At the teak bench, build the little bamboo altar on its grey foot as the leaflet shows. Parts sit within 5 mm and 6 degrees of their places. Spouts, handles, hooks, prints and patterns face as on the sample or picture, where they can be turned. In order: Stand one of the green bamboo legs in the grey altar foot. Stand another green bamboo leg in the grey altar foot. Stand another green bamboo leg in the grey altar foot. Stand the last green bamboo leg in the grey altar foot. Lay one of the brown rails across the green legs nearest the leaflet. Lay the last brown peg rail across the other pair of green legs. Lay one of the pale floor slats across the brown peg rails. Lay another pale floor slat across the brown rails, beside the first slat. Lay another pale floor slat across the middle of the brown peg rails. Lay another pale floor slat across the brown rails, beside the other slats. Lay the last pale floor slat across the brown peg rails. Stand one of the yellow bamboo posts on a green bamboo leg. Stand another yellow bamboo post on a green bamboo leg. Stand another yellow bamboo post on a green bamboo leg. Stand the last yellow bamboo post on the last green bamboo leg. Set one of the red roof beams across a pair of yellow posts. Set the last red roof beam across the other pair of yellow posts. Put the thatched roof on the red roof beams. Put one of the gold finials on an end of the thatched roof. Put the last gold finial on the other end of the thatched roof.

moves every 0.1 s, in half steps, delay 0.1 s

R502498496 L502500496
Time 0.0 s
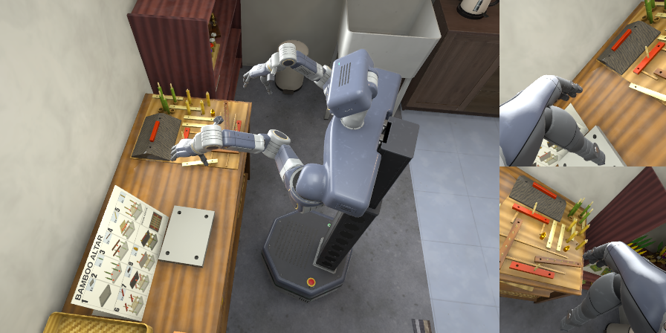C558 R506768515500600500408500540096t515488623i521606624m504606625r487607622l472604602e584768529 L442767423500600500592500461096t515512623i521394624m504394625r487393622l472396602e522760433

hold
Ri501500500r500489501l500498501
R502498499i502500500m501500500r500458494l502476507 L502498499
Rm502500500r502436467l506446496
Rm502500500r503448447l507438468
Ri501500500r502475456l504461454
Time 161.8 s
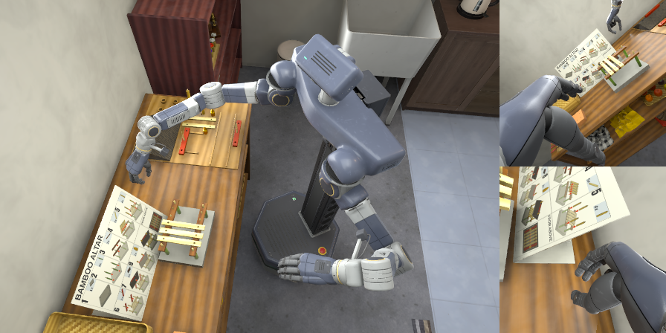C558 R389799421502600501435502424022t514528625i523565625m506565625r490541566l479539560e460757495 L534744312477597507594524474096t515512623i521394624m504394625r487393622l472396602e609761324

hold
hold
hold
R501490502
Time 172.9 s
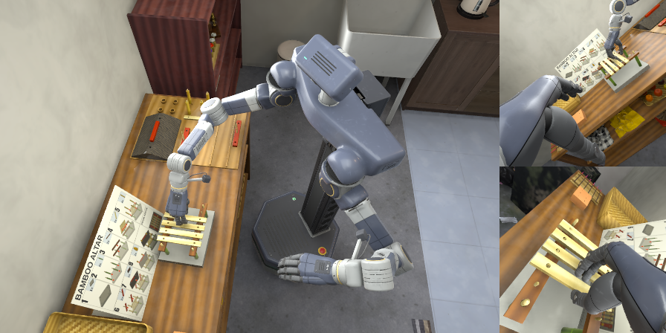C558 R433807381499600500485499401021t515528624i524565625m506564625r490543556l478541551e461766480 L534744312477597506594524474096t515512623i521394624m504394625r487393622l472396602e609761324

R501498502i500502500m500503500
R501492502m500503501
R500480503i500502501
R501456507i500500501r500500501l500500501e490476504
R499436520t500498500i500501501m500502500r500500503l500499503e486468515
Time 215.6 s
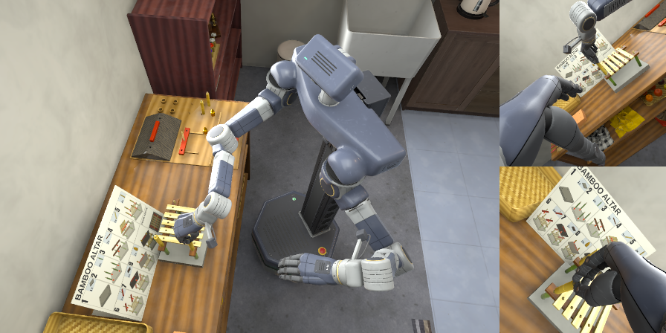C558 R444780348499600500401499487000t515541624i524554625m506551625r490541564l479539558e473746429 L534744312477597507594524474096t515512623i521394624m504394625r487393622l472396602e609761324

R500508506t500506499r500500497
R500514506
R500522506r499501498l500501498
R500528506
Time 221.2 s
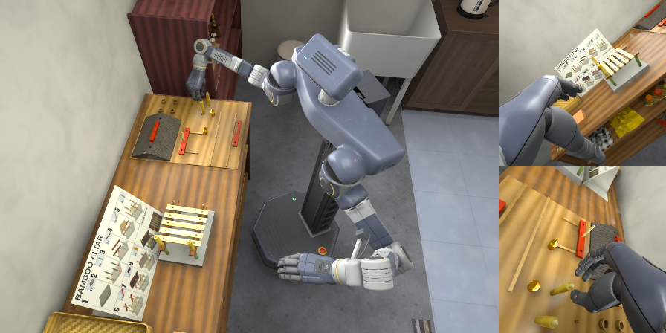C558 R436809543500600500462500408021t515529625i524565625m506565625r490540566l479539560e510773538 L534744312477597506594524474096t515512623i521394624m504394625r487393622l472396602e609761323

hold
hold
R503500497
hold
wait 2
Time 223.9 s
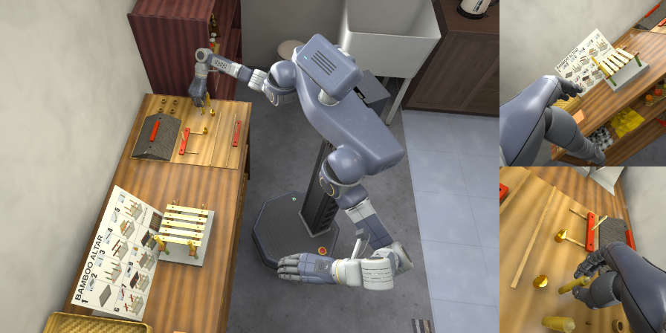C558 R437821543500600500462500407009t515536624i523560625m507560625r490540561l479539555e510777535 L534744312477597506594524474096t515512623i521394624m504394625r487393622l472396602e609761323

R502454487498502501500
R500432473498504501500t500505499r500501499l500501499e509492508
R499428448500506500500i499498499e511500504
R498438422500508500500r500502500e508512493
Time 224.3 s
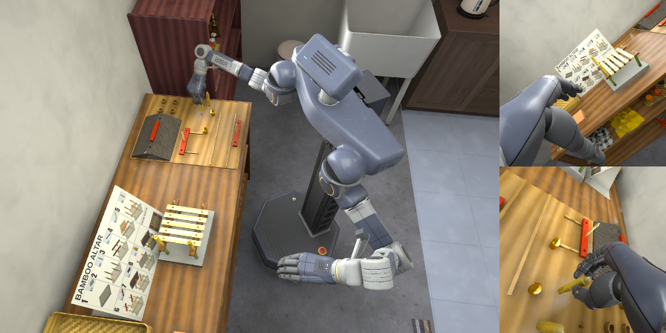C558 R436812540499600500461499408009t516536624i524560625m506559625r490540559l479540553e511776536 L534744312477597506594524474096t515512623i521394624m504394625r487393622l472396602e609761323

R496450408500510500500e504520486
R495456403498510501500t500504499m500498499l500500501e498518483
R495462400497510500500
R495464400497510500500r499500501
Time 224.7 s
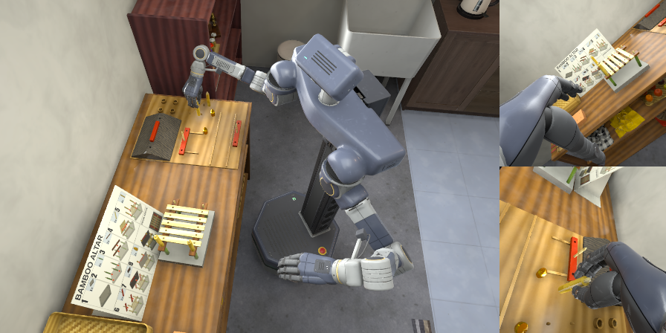C558 R434800521499600500455500411009t515536625i523560625m506559625r490542559l479540553e512779533 L534744312477597506594524474096t515512623i521394624m504394625r487393622l472396602e609761323

R495468400498510501500l500500501
R494470399498512501500
R494472399498512501500e474506486
R495474398498512501500e470500487
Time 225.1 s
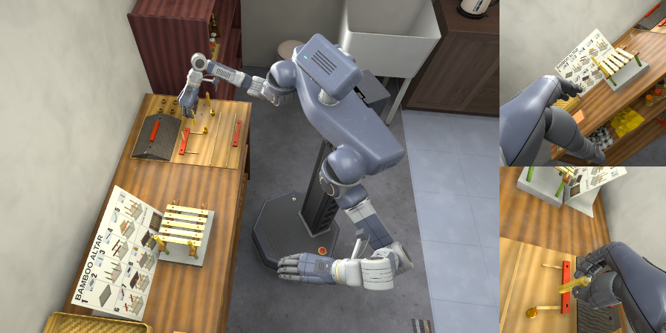C558 R432793499499600500448499415009t515535625i523560625m506560625r490542560l478540554e508782529 L534744312477597506594524474096t515512623i521394624m504394625r487393622l472396602e609761324

R495476398498512501500
R495476398498512501500
R495478398498512501500
R495478398498512501500
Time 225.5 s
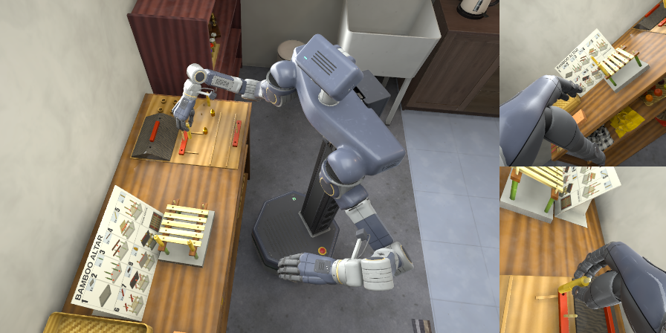C558 R430788476498600500440499420009t515535625i523560625m506560625r490542560l478540554e500782526 L534744312477597506594524474096t515512623i521394624m504394625r487393622l472396602e609761323

R495480398500512500500e444482472
R494482396498512501500e440478468
R494484396498512501500e440478459
R495484398498512501500e438476451
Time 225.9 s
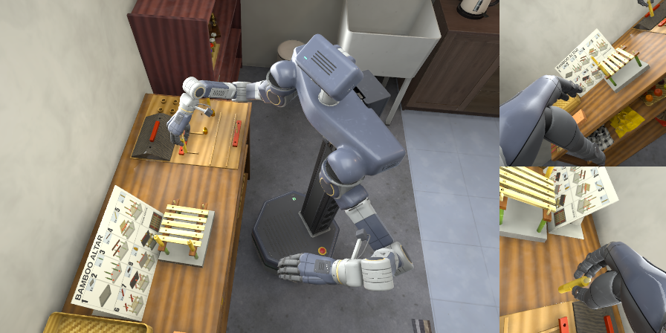C558 R427784454498600500434498425009t515535625i523560625m506560625r490542560l478540554e487779519 L534744312477597506594524474096t515512623i521394624m504394625r487393622l472396602e609761324

R495484398498512501500
R494486396498510501500
R494488396498510501500
R494490396498510501500
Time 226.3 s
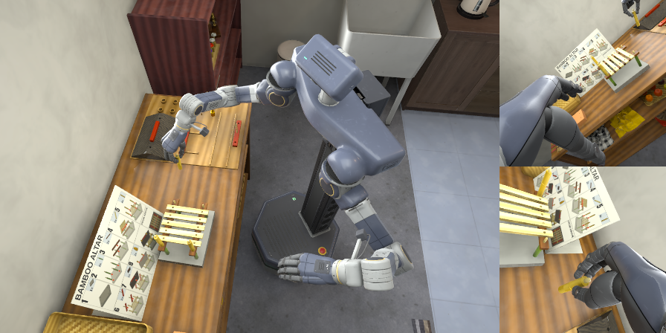C558 R425781431497600500428498431009t515535625i523560625m506560625r490542560l478540554e473773507 L534744312477597506594524474096t515512623i521394624m504394625r487393622l472396602e609761324

R495494398498510501500e457468423
R495498400498508501500
R496504416498506501500
R496510435498506501500
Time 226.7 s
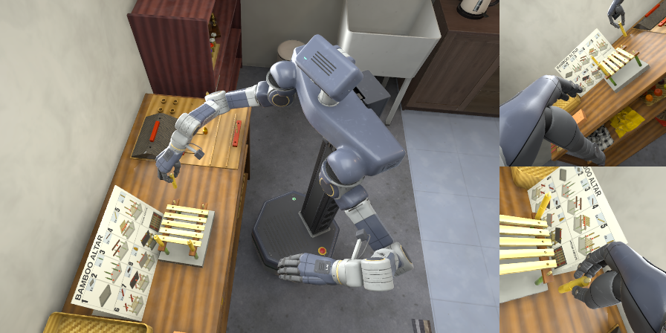C558 R422779408497600500423497436009t515535625i523560625m506560625r490542560l478540554e463767491 L534744312477597506594524474096t515512623i521394624m504394625r487393622l472396602e609761324

R498514464
R501512489
R501506502
Rt499504498
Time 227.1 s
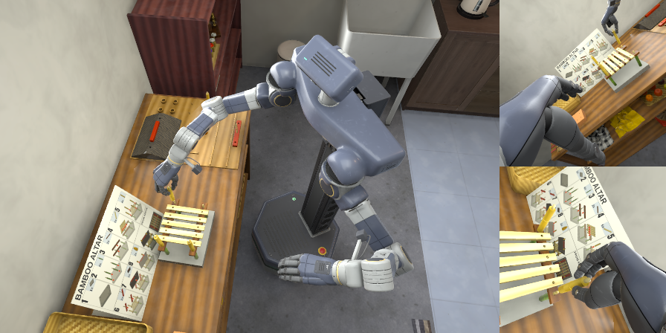C558 R421782398496600499421497439009t515535625i523560625m506560625r490542560l478540554e462766483 L534744312477597507594524474096t515512623i521394624m504394625r487393622l472396602e609761324

hold
hold
Rt500507498i500497499m500497498
Rt500509498i500496499m500496498r500500498l501500499
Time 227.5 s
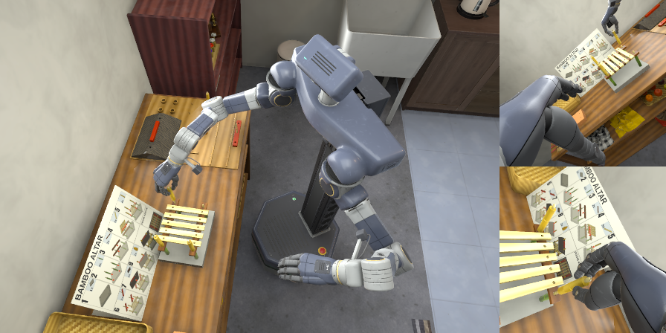C558 R421782398496600499421497438009t515535624i523560625m506560625r490542560l478540554e462766483 L534744312477597506594524474096t515512623i521394624m504394625r487393622l472396602e609761324

R501498504r500501497l501501498
R500498506i499496499m500495498
Rr500501498l500501498
Rm500496499
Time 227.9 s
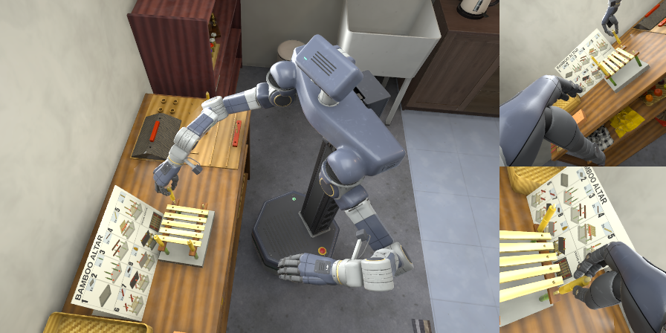C558 R421782398496600499421497438008t515536624i524559625m506560625r490543558l479541552e462766484 L534744312477597507594524474096t515512623i521394624m504394625r487393622l472396602e609761324

Rt501507498i499497499r500500499
Rt501506498
R501500504t501505498m500497498
R501504504i500498499r500500501l501500501
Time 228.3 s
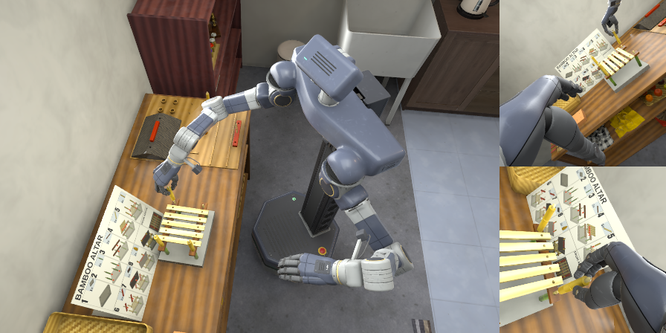C558 R421782398496600499421497438009t515536624i523560625m506560625r490543556l478542551e462766484 L534744312477597507594524474096t515512623i521394624m504394625r487393622l472396602e609761324

R500508503500502497500m500497499l501499501
R500512503499502496500t500508498i500497499m500496499
R500514503499500496500t500509498i499496499
R500514503497500497500m500495498r500500499l500501499
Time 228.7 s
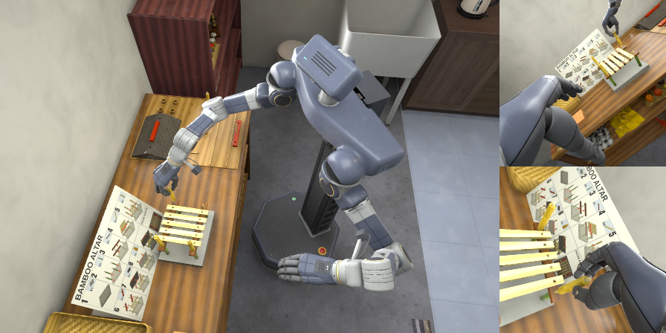C558 R421784398498600499421498439009t515536624i524560625m506560625r490543558l479541552e462767484 L534744312477597507594524474096t515512623i521394624m504394625r487393622l472396602e609761324

R500512503
R500512503t501507498
R503510503t500506498m500496498
R503508503t500505498i499497499m500497498
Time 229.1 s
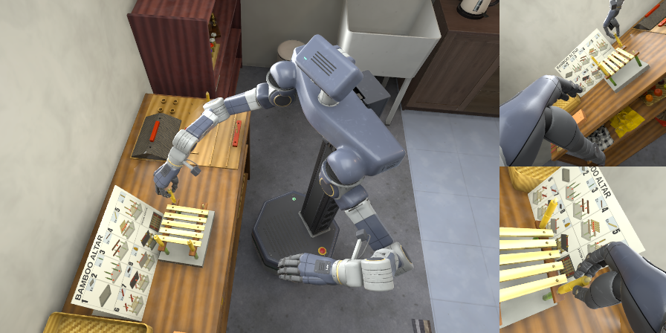C558 R421787398499600498421498439008t515536624i524560625m506560625r490543557l478542551e463769484 L534744312477597507594524474096t515512623i521394624m504394625r487393622l472396602e609761324

Rm500497499l500499501
R500506503r500500501
Rt501508498i500496499m500497499
Rt501509498m500496499r500500499l501500500
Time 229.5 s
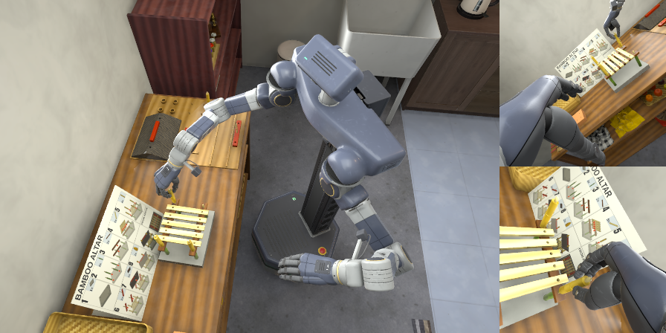C558 R421788398499600498421498439009t515536624i523559625m506559625r490543557l478541552e464770484 L534744312477597507594524474096t515512623i521394624m504394625r487393622l472396602e609761324

Rl501501499
Rt500504498i499498499m500498499r500500499
R501500504t500499500i499500500m500500499r500500501l499500500
Rt500498500i499502500m500501500l500499501
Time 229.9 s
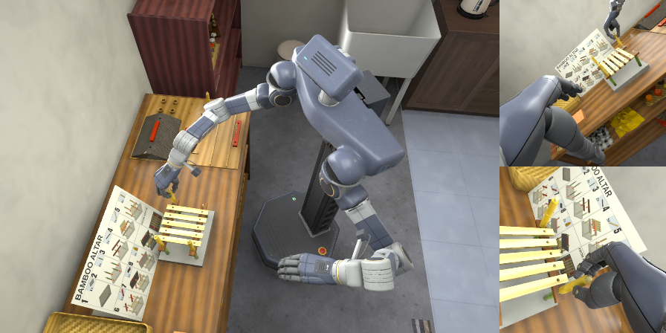C558 R421788398499600498421498439008t515536624i524559625m506560625r490542556l478542551e464770484 L534744312477597507594524474096t515512623i521394624m504394625r487393622l472396602e609761324

R500498503t500498500i500502500m500502500l500499501
R501494502
R503490503i500501500
R503484503502500499500i500499500
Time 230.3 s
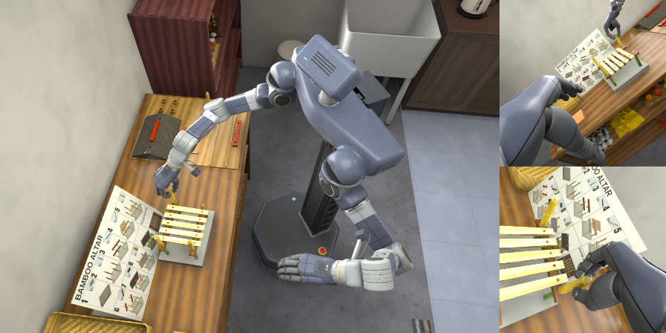C558 R421788398499600498421498439013t515533624i523562625m506561625r490542558l478541552e464769484 L534744312477597507594524474096t515512623i521394624m504394625r487393622l472396602e609761324

R501478504503500500500t500499500i500499500r500500501l500500501e490480498
R503474503e489478496
R504472505
R504476505502500499500t500504500i500496500m501496500r500498508l501498507
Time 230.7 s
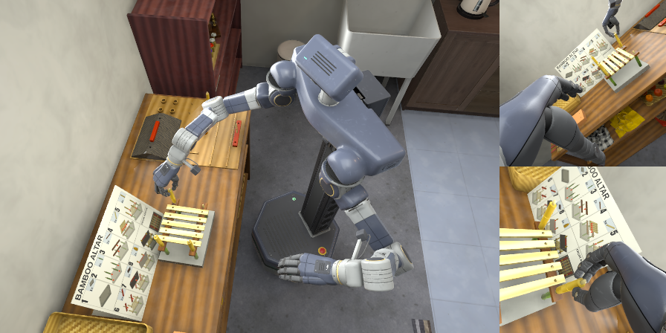C558 R421784398499600499421499439013t515533624i523561625m506562625r490542558l478541553e462766484 L534744312477597507594524474096t515512623i521394624m504394625r487393622l472396602e609761324

R501480504
hold
Rt500504500i500496500m500496500
Ri500496500m500496500
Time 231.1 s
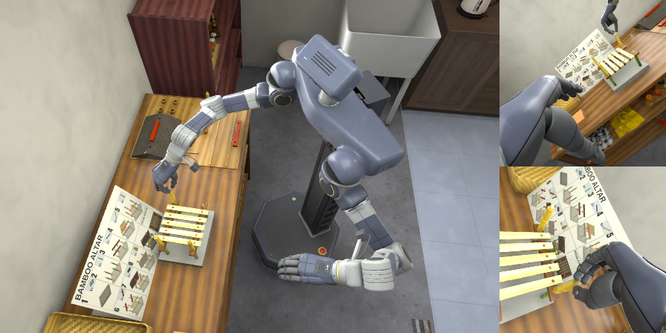C558 R421780399500600500421500439006t515536624i524557625m507558625r490540566l479539560e461764483 L534744312477597507594524474096t515512623i521394624m504394625r487393622l472396602e609761324

R501502502t500503500i500496500m500496500
Rt500504500i500496500m500496500
R501502502i500496500m500498500
R501504504t500503499i500499500m499499500r500500499l500500499
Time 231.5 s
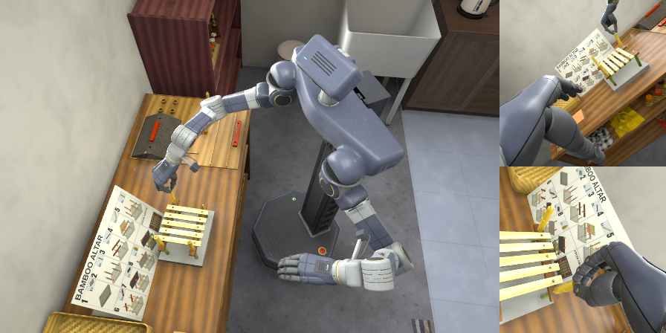C558 R421780399500600500421500439000t515539624i524553625m507554625r490540566l479539560e461764483 L534744312477597507594524474096t515512623i521394624m504394625r487393622l472396602e609761324

Ri499500499m499499499r500500497l501501498
R500504503t501506498i499498499m500497499l501500497
R500506503t501505499m500497499r500500497
R503512503r500500497l500500498
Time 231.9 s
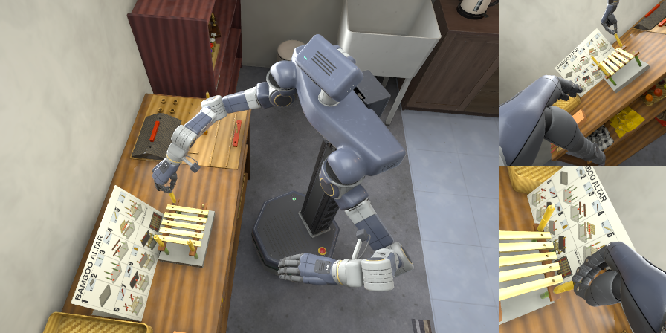C558 R421781399500600500421500439000t515541624i523553625m506553625r490540564l479539558e461764483 L534744312477597507594524474096t515512623i521394624m504394625r487393622l472396602e609761324

R503520503
R501526504i499497499r500501498l500501498
R500532506t501506498m500498499r500501498
R498532504l500501498
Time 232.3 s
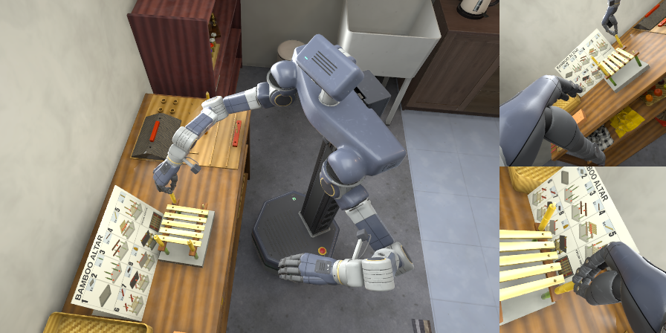C558 R422783398499600499421499439000t515541624i523551625m506551625r490541561l479539556e462766483 L534744312477597506594524474096t515512623i521394624m504394625r487393622l472396602e609761324

R498526504i500499500
R501518504r500501499
hold
hold
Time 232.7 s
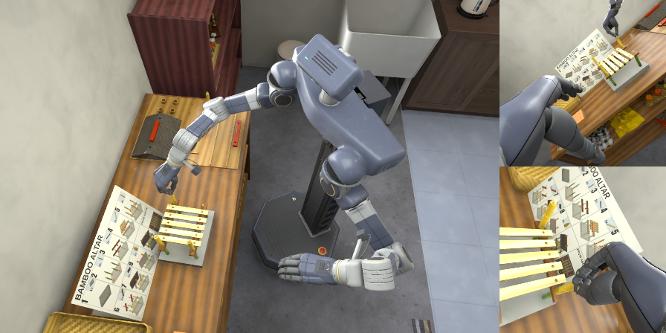C558 R421785398499600499421499439000t515541624i523549624m506551624r490541560l478540554e463768484 L534744312477597506594524474096t515512623i521394624m504394625r487393622l472396602e609761324

hold
R504506507
R505494509
R504486507
R502472506t500503499m500499500
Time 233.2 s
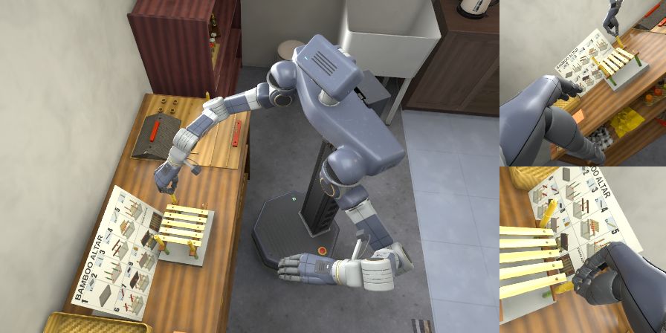C558 R422785399500600500421500439000t515543624i523550625m506551624r490542559l478540554e463768484 L534745312477597507594524474096t515512623i521394624m504394625r487393622l472396602e609761323

R504446510500502500500t500501500e485466498
R504430523500506500500i500500499m500500501r500499501e481458503
R506446559498516501500t500497500i500503500m500503500r500499502l500500502
R509474596497528503500t500491500i501509501m500509500l500500503
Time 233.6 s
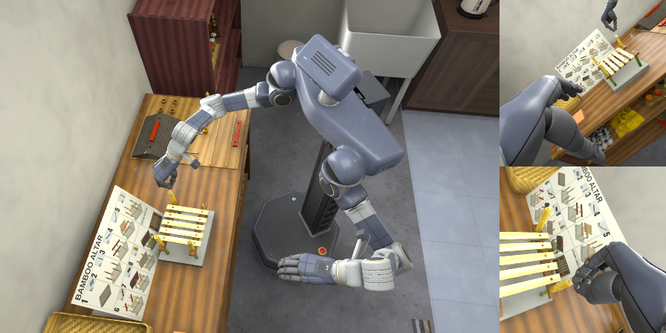C558 R422775401500600500419500441000t515543624i523551625m506551625r490542559l478540554e460762484 L534744312477597506594524474096t515512623i521394624m504394625r487393622l472396602e609761324

R512494614493534504500t500486501i500512501m500511501r500500502l500500503
R514502616491534505500i500511500m500511501r500500502l500500503
R512506611488534508500e546542574
R513508603488536511500r500500502e553542570
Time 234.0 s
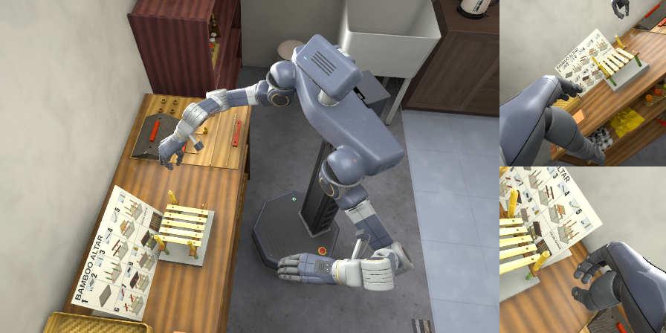C558 R425772423496600496408495461015t515532624i524562626m506562626r490541562l478540557e466768498 L534744312477597507594524474096t515512623i521394624m504394625r487393622l472396602e609761324

R513510597488536511500r500500502
R512510593489534512500l500499501
R512512590489532515500r500500502
R513510587489532515500l501499501
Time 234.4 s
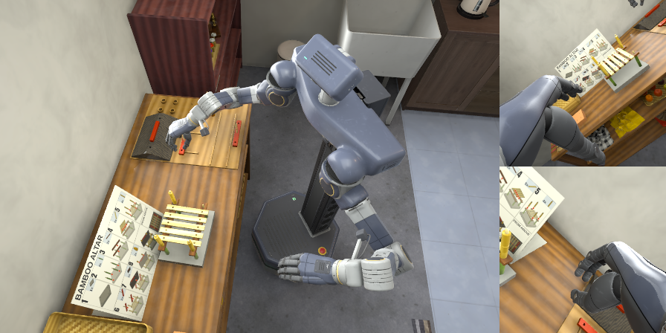C558 R428774444485598489402484487020t515529625i524565625m506565626r490541564l478540558e480778511 L534744312477597507594524474096t515512623i521394624m504394625r487393622l472396602e609761324

R513510587491534514500r500499501e578544525
R511512586493536514500e580542518
R511514586495536512500e580540507
R513514587496536511500e580538497
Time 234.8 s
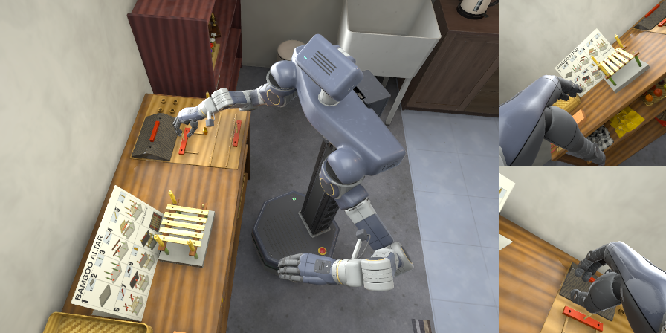C558 R430776462471595488405472513021t515529625i524565625m506565626r490540566l479539559e498789516 L534744312477597507594524474096t515512623i521394624m504394625r487393622l472396602e609761324

R511514589498538507500e570532492
R511516589500538503500e556522488
R510516590502538499500e540514491
R510518590502538493500e524508497
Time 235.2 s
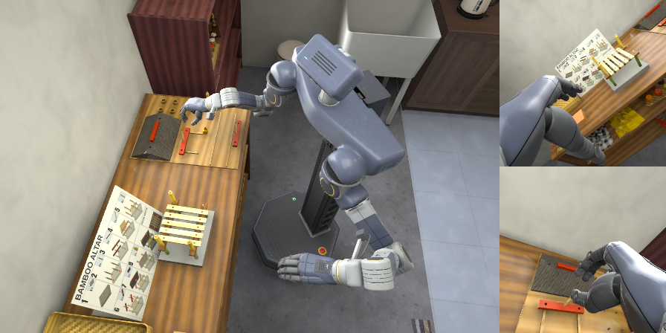C558 R433780481463593495414468540021t515529625i524565625m506565626r490540566l479539559e514796514 L534744312477597507594524474096t515512623i521394624m504394625r487393622l472396602e609761323

R508518588501538489500e510500505
R507516587499536487500e501494510
R506516585498534486500e492490515
R507518584497534484500e489488518
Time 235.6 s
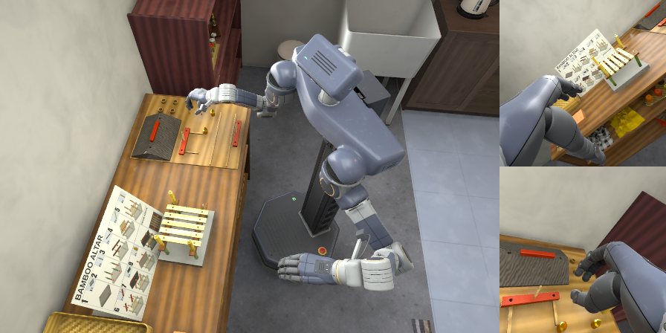C558 R436783501469595505426473562021t515529625i524565625m506565626r490540566l479539559e517797514 L534744312477597507594524474096t515512623i521394624m504394625r487393622l472396602e609761323

R507520584497534481500e487486519
R507520584494534481500e487484519
R506522585493534483500e490484519
R507524590494534484500e493486519
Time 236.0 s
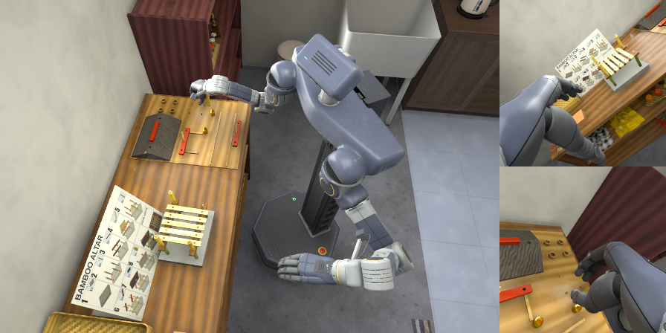C558 R438788519484598507442485580021t515529625i524565625m506565626r490540566l479539559e515794518 L534744312477597506594524474096t515512623i521394624m504394625r487393622l472396602e609761323

R508528594492534485500e496488517
R509534596491534487500e499490514
R510542600494534490500e505492512
R509548598496534493500e507496508
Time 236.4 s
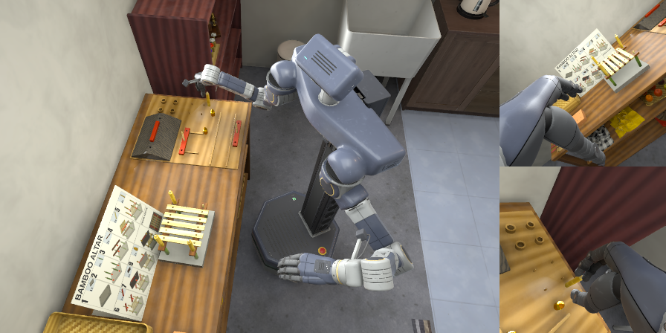C558 R441794539496600503463496593021t515529625i524565625m506565626r490540566l479539559e514791522 L534744312477597506594524474096t515512623i521394624m504394625r487393622l472396602e609761323

R509552580497530497500e508502501
R508554554499522498500
R505540527500512500500
R502522509501506502500
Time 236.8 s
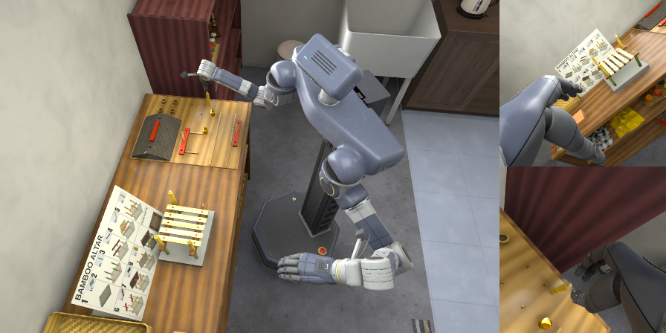C558 R443806556501600500484501599021t515529625i524565625m506565626r490540566l479539559e516791522 L534744312477597506594524474096t515512623i521394624m504394625r487393622l472396602e609761323

R501508502
hold
hold
hold
hold
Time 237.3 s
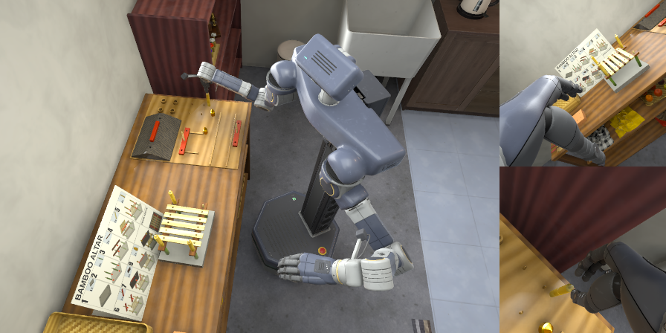C558 R443809557500600500487500599021t515529625i524565625m506565626r490540566l479539559e517792521 L534744312477597506594524474096t515512623i521394624m504394625r487393622l472396602e609761323

R502500499
hold
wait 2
R503504500
R502508499
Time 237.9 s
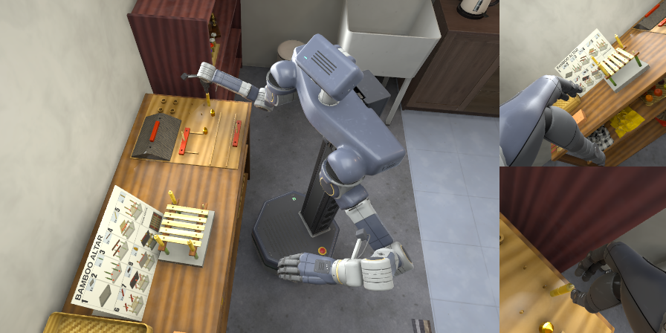C558 R443809557500600500487500599021t515529625i524565625m506565626r490540566l479539559e517792521 L534744312477597506594524474096t515512623i521394624m504394625r487393622l472396602e609761323

R502518499
R502528499
R503536500
R501536502
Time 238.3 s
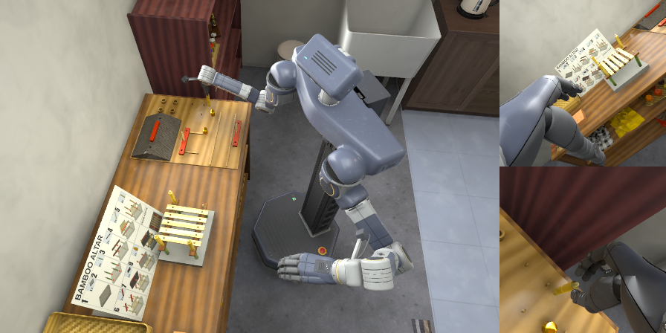C558 R443814556500600500487500599021t515529625i524565625m506565626r490540566l479539559e518794519 L534744312477597506594524474096t515512623i521394624m504394625r487393622l472396602e609761323

R501530502
R503522500
R503514500
R501508502t500505500i500497500m500495500
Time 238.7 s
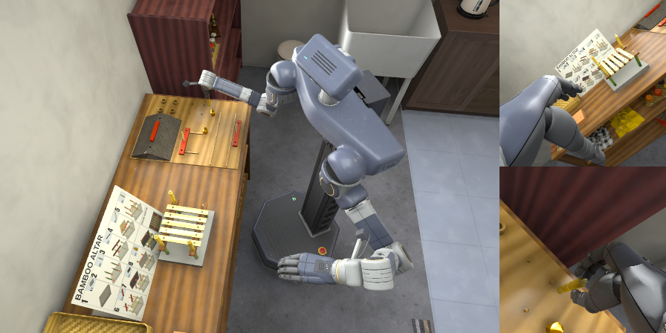C558 R443820556500600500487500599021t515529625i524565625m506565626r490540566l479539559e519796516 L534744312477597506594524474096t515512623i521394624m504394625r487393622l472396602e609761323

R501504502t500506500i500496500
R501502502i500496500m500494500
Ri500496500
R501500502t500504499i500499500m500498499
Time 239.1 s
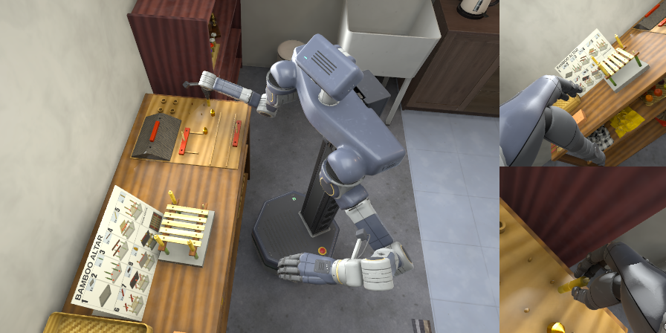C558 R443821556500600500487500599011t516534625i524561625m506560626r490540566l479539559e519796515 L534744312477597506594524474096t515512623i521394624m504394625r487393622l472396602e609761323

Rt500509497i499498499m500497498r500500498l500500498
Rt500508497r500500497
Rt500507498i499497499m500496499l501500497
Rt500507498i500495499m500495498r500500497
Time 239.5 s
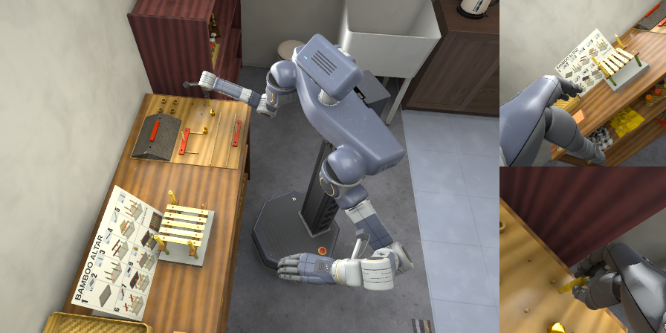C558 R443821556500600500487500599009t516536624i523561625m506559625r491540564l479539558e519796515 L534744312477597506594524474096t515512623i521394624m504394625r487393622l472396602e609761323

R503498500t500508498m500494498r500500497l501501497
R503490500e501494510
R502478499500498500500r499500497l500500498
R502452487500494500500t500508498i499497499m500496499r499500497l500500498
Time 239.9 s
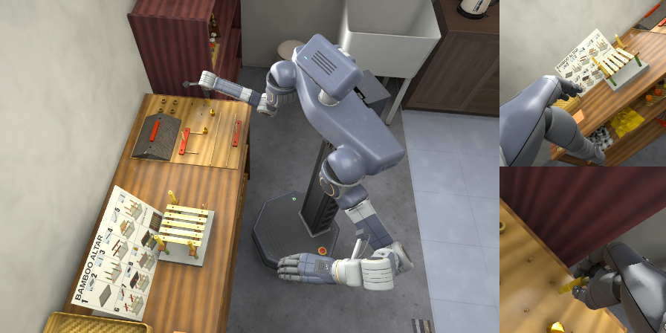C558 R443819556500600500487500599008t516536624i524560625m506558625r491540561l479540555e520796516 L534744312477597506594524474096t515512623i521394624m504394625r487393622l472396602e609761323

R504432468498486501500t500506498i499498499m500497499l500500498
R507432441498480504500t500505498r500501499l500501499
R511442419497474505500t500504499m500497499r500502500e505504496
R512452404497470508500r500502501l500501501e506514476
